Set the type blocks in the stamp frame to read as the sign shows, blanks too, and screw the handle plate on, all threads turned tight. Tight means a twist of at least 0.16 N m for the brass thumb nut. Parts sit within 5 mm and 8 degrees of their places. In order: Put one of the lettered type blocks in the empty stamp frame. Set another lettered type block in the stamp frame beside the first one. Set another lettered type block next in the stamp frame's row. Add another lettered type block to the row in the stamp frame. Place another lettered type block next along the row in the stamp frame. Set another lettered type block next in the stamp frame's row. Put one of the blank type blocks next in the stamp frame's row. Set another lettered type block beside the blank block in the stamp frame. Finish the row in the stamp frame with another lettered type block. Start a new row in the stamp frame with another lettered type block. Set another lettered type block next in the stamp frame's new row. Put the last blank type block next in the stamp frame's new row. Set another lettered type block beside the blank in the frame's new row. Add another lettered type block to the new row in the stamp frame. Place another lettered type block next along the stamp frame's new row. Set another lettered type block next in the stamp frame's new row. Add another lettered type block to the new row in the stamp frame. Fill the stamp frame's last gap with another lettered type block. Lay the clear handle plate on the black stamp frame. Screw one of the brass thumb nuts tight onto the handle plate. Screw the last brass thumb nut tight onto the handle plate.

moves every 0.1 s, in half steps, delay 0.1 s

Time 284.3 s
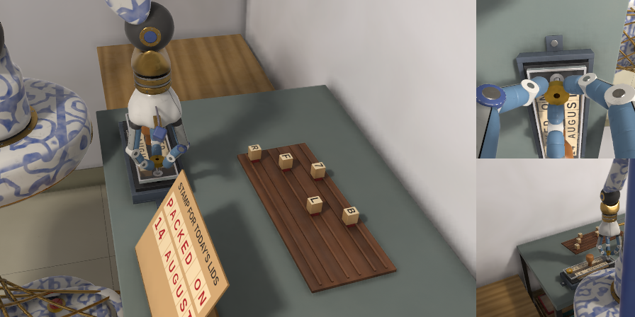C537 R471654453500600500405500531020t500483646i516508645m484509646e425524448

R500508500
R500508500
R500508500
R500508500
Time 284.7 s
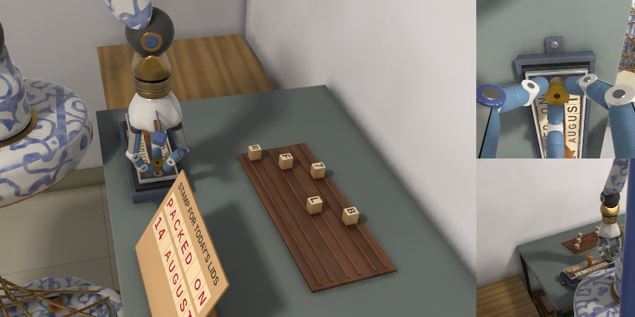C537 R471656453500600500405500531020t500483646i515509645m483509646e427525447

R500506500
R500504500
R500504500i488493494
hold
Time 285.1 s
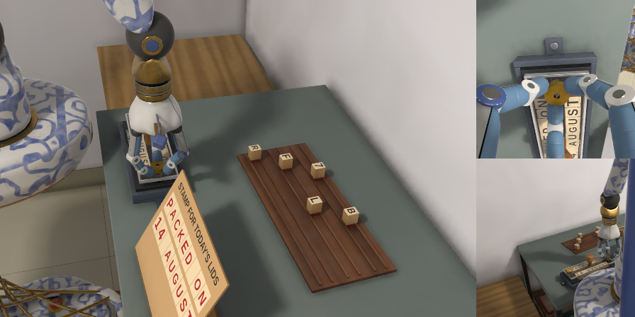C537 R471658453500600500405500531020t500483646i515509645m483509646e428526447

hold
hold
R500500500500516500500
R500500500500538500500
R500500500500570500500
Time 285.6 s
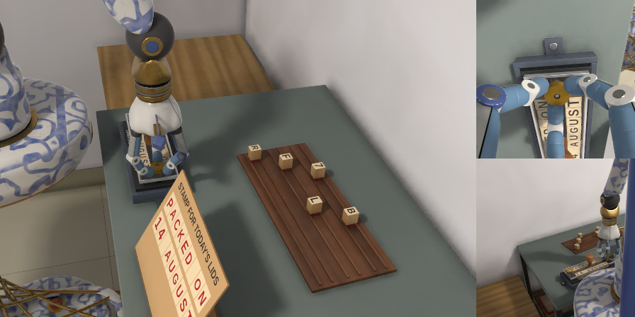C537 R471658453500600500407500536020t500483646i516509645m483510646e429526447

R500500500499600502500
R502500501499610502500
R502500501500610500500
R500500500500612500500
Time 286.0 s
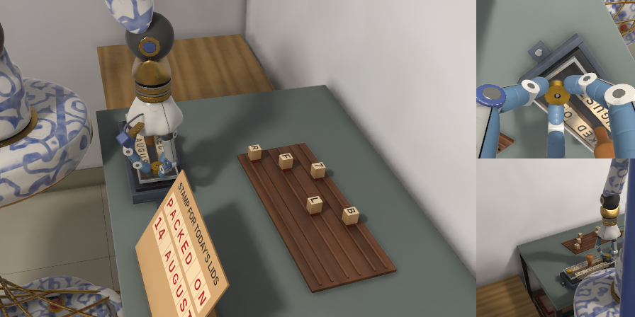C537 R471658453500600500450500586020t500483646i516508646m484510646e429525451

R500500500499614502500
R502500501499614502500
R502500501500612500500
R502500501498614499500i486495493m509492495
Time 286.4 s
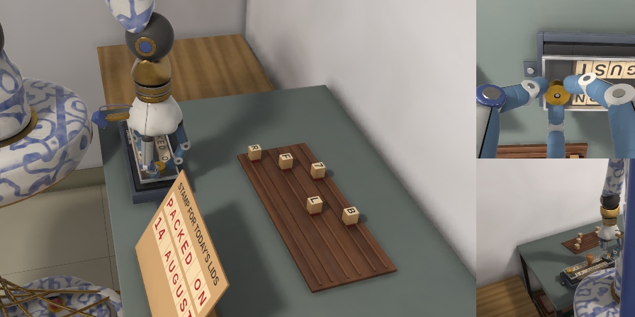C537 R471658453500600500533500595020t500483646i517508646m484510645e430525456

R503500499499612502500
R503500499499612502500
R503500499500612500500
R503500499498612499500
